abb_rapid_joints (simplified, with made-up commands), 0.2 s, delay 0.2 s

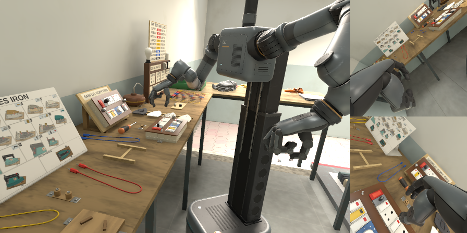R joints 5 34 -44 132 -6 -95 66, 446 -133 155, 0 -1 -100, 97 -25 0, 47, tips 17 15 123, 26 78 125, 6 79 125, -13 40 66. L joints 52 118 -90 87 164 -54 -94, 349 609 200, 0 -1 -100, -77 64 -1, 11, tips 17 -27 108, 26 -66 109, 6 -44 75, -13 -40 67. Torso joints 759. Base. Camera 817 999 463, -36 -88 -30, -93 36 6
T_ROB_R: MoveAbsJ [5.3,33.6,-43.8,131.8,-6.5,-95.1,65.6], v10, fine, tool0;
T_ROB_R: g_MoveTo 46.8;
T_ROB_R: Set_thumb [16.9,15.1,123.4];
T_ROB_R: Set_index [26.4,78.1,124.7];
T_ROB_R: Set_middle [5.6,78.8,124.7];
T_ROB_R: Set_ring [-13.1,40.4,66.4];
T_ROB_L: MoveAbsJ [52.0,118.2,-90.4,86.6,164.3,-54.0,-93.6], v10, fine, tool0;
T_ROB_L: g_MoveTo 10.8;
T_ROB_L: Set_thumb [17.3,-27.4,107.5];
T_ROB_L: Set_index [25.7,-65.5,108.7];
T_ROB_L: Set_middle [5.6,-43.9,74.7];
T_ROB_L: Set_ring [-13.1,-40.2,66.6];
Set_torso [758.7];
Set_base [0.0,0.0,0.0];

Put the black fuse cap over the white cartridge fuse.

T_ROB_R: MoveAbsJ [-10.5,54.2,-20.8,136.7,18.8,-68.3,43.8], v500, fine, tool0;
T_ROB_R: g_MoveTo 47.6;
T_ROB_R: Set_thumb [17.0,14.7,123.4];
T_ROB_R: Set_index [26.1,78.5,124.8];
T_ROB_R: Set_middle [5.6,79.2,124.7];
T_ROB_R: Set_ring [-13.3,40.3,66.0];
T_ROB_L: MoveAbsJ [52.1,118.1,-90.4,86.5,164.3,-54.1,-93.7], v10, fine, tool0;
T_ROB_L: Set_thumb [17.2,-27.4,107.5];
T_ROB_L: Set_index [25.6,-65.6,108.7];
T_ROB_L: Set_middle [5.6,-43.9,74.8];
T_ROB_L: Set_ring [-13.1,-40.2,66.7];
